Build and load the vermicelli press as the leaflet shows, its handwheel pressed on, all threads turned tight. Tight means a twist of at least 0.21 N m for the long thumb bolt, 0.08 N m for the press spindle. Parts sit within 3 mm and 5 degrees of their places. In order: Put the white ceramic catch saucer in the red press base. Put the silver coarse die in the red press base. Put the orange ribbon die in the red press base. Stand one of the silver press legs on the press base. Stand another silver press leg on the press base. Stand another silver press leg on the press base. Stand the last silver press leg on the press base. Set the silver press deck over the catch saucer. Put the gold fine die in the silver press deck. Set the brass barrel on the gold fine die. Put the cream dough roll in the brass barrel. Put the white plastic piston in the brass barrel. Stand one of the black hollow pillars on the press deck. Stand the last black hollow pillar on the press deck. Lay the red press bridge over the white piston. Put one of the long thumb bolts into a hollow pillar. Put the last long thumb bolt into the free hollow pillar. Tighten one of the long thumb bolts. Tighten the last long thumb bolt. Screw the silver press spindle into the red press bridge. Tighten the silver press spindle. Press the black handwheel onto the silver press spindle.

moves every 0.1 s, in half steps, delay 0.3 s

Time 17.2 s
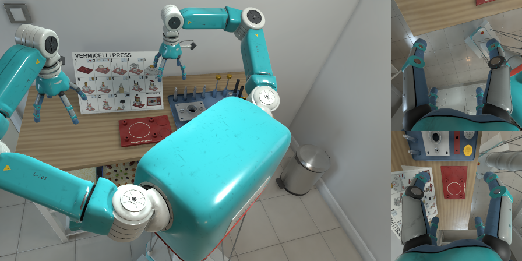C547 R492648469500600500454500411116t500435624i565500624m500565624r435500624e561599482 L414636392500600499567500574126t500573623i573500623m500427623r427500623e403608326

R567552528500464500500t500498499i502500498m500502498r498500498
R566556529500462500500t500498499i501500499m500501499r499500499
R566556529500462500500t500499499i505500499m500505499r495500499
R567556528500464500500
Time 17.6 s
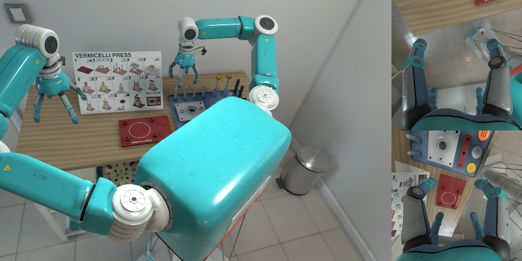C547 R507660476500600500479500402096t500443624i552500625m500552625r448500625e577605485 L414637392500600499567500574126t500573623i573500623m500427623r427500623e404608326

R564556527500464500500
R564556527500462500500
R564556527500464500500
R566558529500464500500
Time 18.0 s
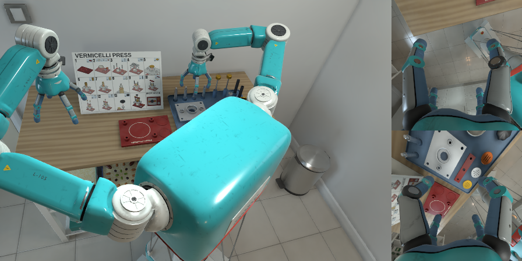C547 R521673482500600500507500400105t500440623i558500624m500558624r442500624e592611484 L413637392500600499567500574126t500573623i573500623m500427623r427500623e404608326

R563560528500462500500
R563560528502462499500
R562560527502464499500
R562560527500464500500
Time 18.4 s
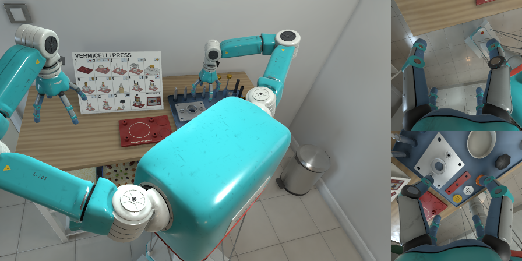C547 R535686488500600500534500406106t500440623i559500624m500559623r441500624e603614481 L413637392500600499567500574126t500573623i573500623m500427623r427500623e404608326

R562560527500462500500
R562562527501462502500
R559562526501464502500
R557564523500464500500
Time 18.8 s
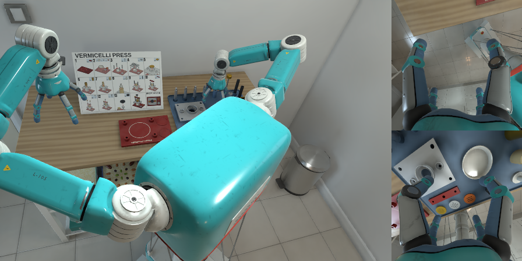C547 R548700494500600500558500418106t500440623i559500623m500559623r441500623e611616477 L413637392500600499567500574126t500573623i573500623m500427623r427500623e404608326

R554566523500464500500
R543560518500468500500e493512508
R528550512502476499500
R513532508503486500500
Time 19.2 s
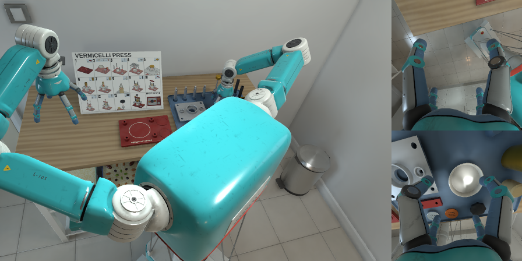C547 R560714500500600500578500437106t500440623i559500623m500559623r441500623e614618476 L413637392500600499567500574126t500573623i573500623m500427623r427500623e404608326

R506518501500494500500
R502506499
hold
hold
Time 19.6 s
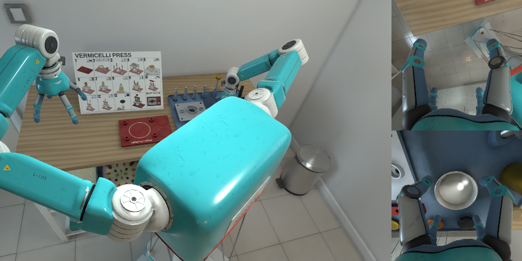C547 R565724503500600501586500450106t500440623i559500623m500559623r441500623e613621477 L413637392500600499567500574126t500573623i573500623m500427623r427500623e404608326

hold
hold
hold
hold
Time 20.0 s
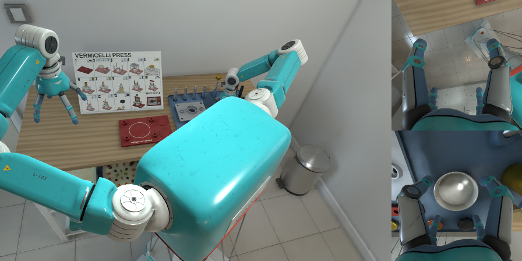C547 R565725502500600500587500450106t500440623i559500623m500559623r441500623e612622478 L413637392500600499567500574126t500573623i573500623m500427623r427500623e404608326

R502494499
hold
hold
hold
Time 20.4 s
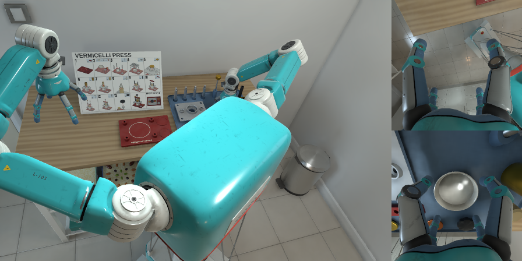C547 R565725502500600500587500450106t500440623i559500623m500559623r441500623e612622478 L413637392500600499567500574126t500573623i573500623m500427623r427500623e404608326

R498516501
R496534505503500500500t500508500i497500500m500497500r503500500
R499536506i496500500m500496500r504500500
R501528502
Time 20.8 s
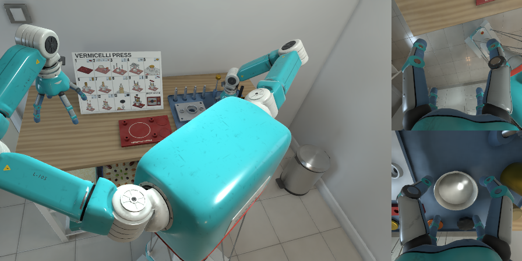C547 R565725503500600500587500450106t500440623i559500623m500559623r441500623e613621478 L413637392500600499567500574126t500573623i573500623m500427623r427500623e404608326

R502514499t500502500i496500500m500496500r504500500
Rt500495500i496500500m500496500r504500500
R502498499t500495500i496500500m500496500r504500500
Ri496500500m500496500r504500500
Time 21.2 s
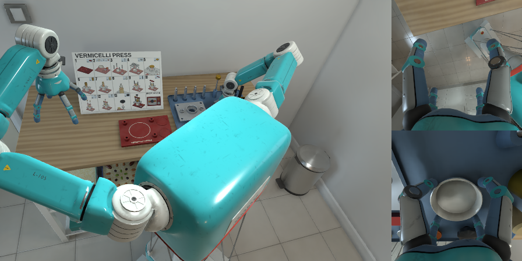C547 R565732503500600501587500450096t500447623i556500623m500556623r444500623e610625480 L413637392500600499567500574126t500573623i573500623m500427623r427500623e404608326

Ri496500500m500496500r504500500
Ri496500500m500496500r499500500
Rt500505500i498500500m500498500r502500500
Rt500509500i492500500m500492500r508500500
